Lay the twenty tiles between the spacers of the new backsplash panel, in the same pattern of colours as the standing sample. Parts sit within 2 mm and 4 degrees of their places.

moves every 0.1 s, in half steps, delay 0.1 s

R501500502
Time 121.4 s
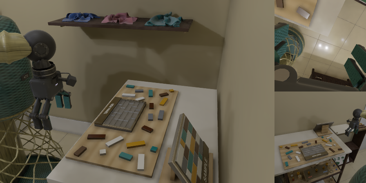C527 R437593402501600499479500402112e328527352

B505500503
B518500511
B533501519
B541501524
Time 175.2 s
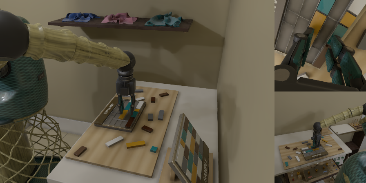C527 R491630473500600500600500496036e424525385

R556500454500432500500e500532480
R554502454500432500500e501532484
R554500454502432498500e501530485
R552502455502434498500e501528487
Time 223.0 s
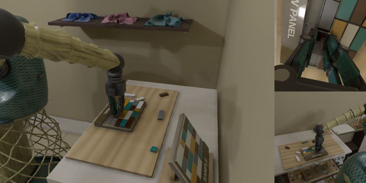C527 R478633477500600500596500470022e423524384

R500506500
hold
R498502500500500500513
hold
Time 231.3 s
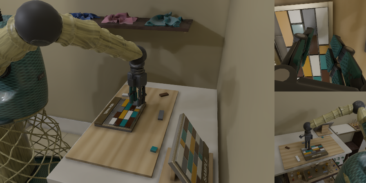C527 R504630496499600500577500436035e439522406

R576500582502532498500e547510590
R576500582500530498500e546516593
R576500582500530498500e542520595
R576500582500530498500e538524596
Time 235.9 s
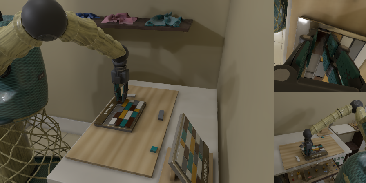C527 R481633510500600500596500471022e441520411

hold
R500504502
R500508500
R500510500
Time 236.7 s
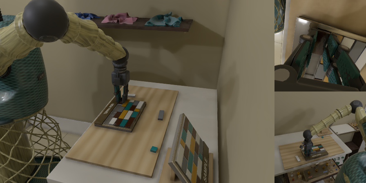C527 R481635510500600500596500471022e441521412

hold
R500500502
hold
hold
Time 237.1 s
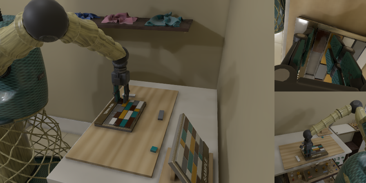C527 R481635510500600500595500470035e441521412

hold
R500484500
R500470502500502500500e490490492
R502474508500514500500e494488501
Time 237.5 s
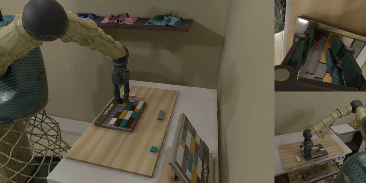C527 R482633510500600500595500470035e441520412

R506488517500530500500e502486518
R511494532500552500500e508480539
R513498542500572500500e511474555
R514498546498582500500e511470565
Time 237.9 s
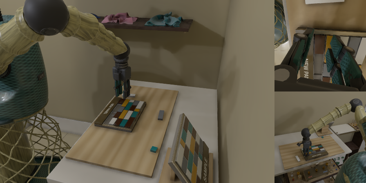C527 R483630515500600500582501443035e441517415

R514500546498582500500e510470569
R516500546500582500500e506470568
R516500546500582498500e504470569
R515502544500580498500e502474569
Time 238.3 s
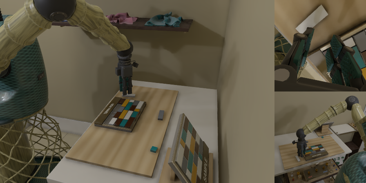C527 R487630525500600500532500405035e443510430

R513506542500572500500e501478565
R510512531500554500500e503486553
R506516519500534500500e505494534
R504512507500518500500
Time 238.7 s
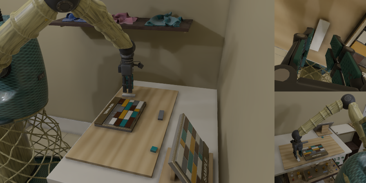C527 R489632532500600500486500401035e444506444

hold
hold
hold
hold
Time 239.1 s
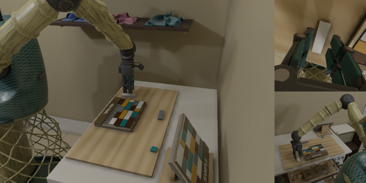C527 R490633533500600500481500402035e445506447

R498518500
R498534500500498500500
R498530500
R500516500
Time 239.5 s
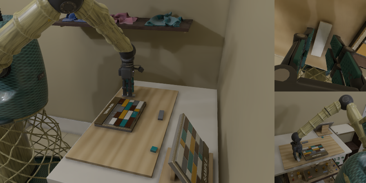C527 R489638533499600500482500402036e446507448

R500506500
hold
hold
R500500500500500500482
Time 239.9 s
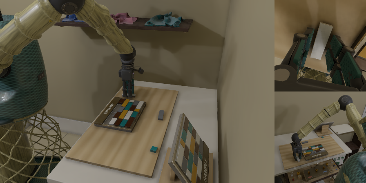C527 R490639533500600500482500402036e447508448

hold
hold
hold
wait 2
R500476500e494494489
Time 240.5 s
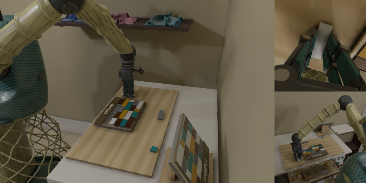C527 R490639533500600500482500402022e447508448

R498456498500498500500e485484479
R495454487500486500500e483484469
R490468473500470500500e486494454
R486484452500448500500e489508429
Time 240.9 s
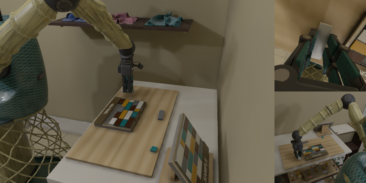C527 R489631531500600500489500401022e444505444

R479494431500428500500e487520409
R476498423502418500500e483528399
R474500424500416502500e482530402
R474500424498418502500e479530406
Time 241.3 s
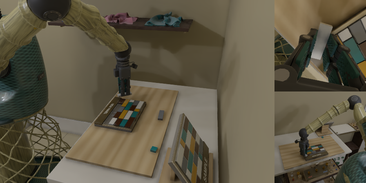C527 R484630516500600501542500409022e441509426

R476500425500418500500e473530410
R477500429500422500500e470528414
R478502435500428500500e472530426
R484512452500446500500
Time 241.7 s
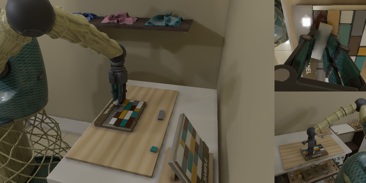C527 R478630500500600500586500450022e435516406

R490518469498466500500
R495514487498482500500
hold
R500500500
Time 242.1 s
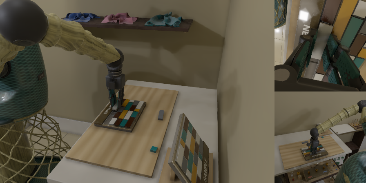C527 R477633494500600500596500471022e432519398

hold
hold
hold
R500504500
R500508500
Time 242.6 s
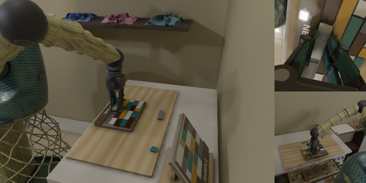C527 R477633494500600500596500470022e432519398

R500510500
R500506502
R500504502
R500502500500500500513
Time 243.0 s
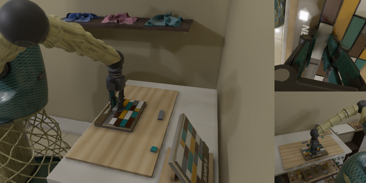C527 R477635494500600500595500470022e432520398

R500500500
hold
hold
hold
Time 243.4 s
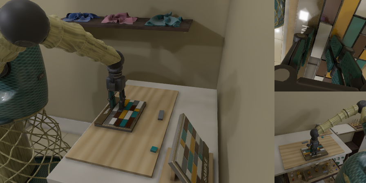C527 R477635494500600500595500470035e433520398

hold
R498484500
R502470498e488492490
R509474484e484498481
R521486463500502500500e482506471
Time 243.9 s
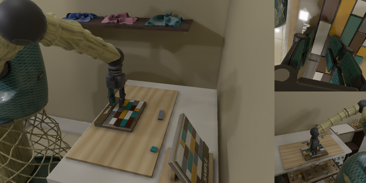C527 R477631494500600500596500471036e431519398

R538496435500504500500e475514458
R551498412500506500500e469520447
R557500402500506500500e466522446
R559500402500504500500e469522451
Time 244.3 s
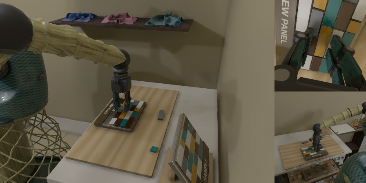C527 R486630478500600500594500467036e426522389

R559502402498504500500e473522457
R557500400498506498500e473522461
R557500400500506498500e477522466
R557500402500506500500e482520473
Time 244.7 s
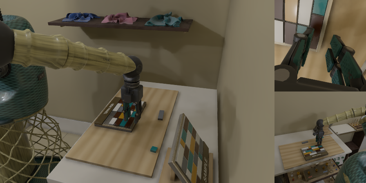C527 R498630456500600500593500464036e419527379

R557502402498506500500e485520477
R558500404498506498500e490522480
R556500407e492520483
R550502414500504498500e498518488
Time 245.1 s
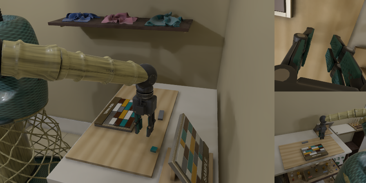C527 R511630434499600501592501460035e415532373

R538512435e501516494
R524518460498504498500e506514499
R511514483
R504504497
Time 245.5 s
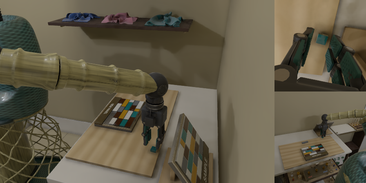C527 R518633421500600501590501457036e415536371

hold
hold
hold
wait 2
R499498504
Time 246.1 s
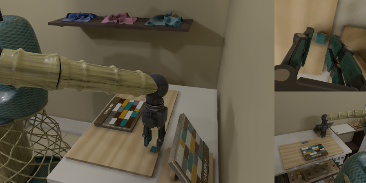C527 R518633421500600500590500457035e416536371

hold
hold
hold
R502518500500498500500
R504534497500496500500
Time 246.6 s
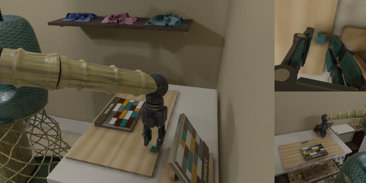C527 R518633421500600500590500457035e416536371

R502532500
R500516500500498500500
R498506500
hold
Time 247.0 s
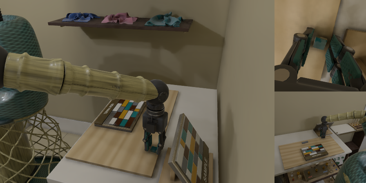C527 R518639421500600500591500459036e417538372

R500500502
R500500502500500500482
hold
hold
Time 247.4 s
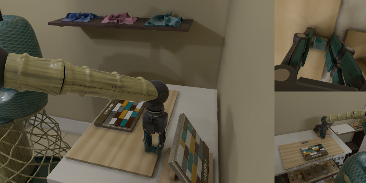C527 R518639421500600500591500459035e417539372

hold
hold
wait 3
R500476500
R498454502e489486496
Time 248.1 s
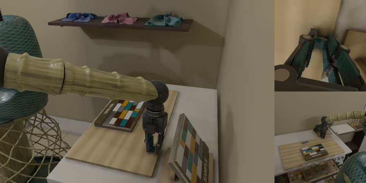C527 R518639421500600500591500459022e417539372

R487452517e487484497
R471468539500498500500e487482499
R450486565500496500500e490480502
R435494589500496500500e495480505
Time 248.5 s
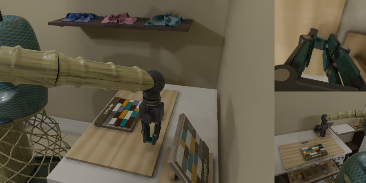C527 R514631427500600500592500460022e415535371

R425498599500494502500
R425498599500494502500
R424498597500494502500e508478517
R423500600500494502500e513480522
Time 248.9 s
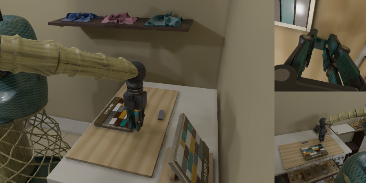C527 R498630448500600499593499464022e414529374

R425500599502496502500e516478527
R427498599502494502500e519474533
R428498597e524476538
R434500587500496500500e526480537
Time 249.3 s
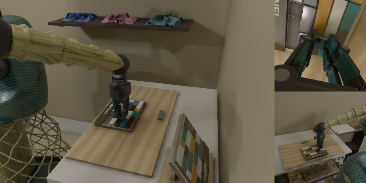C527 R482630469500600500595500468022e418524380

R451510567500496502500
R468518543502496502500
R484514522
hold
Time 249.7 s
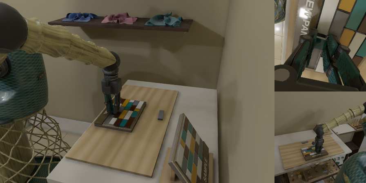C527 R473633482500600500596500471022e423521387

hold
hold
hold
R502506500
R502510500
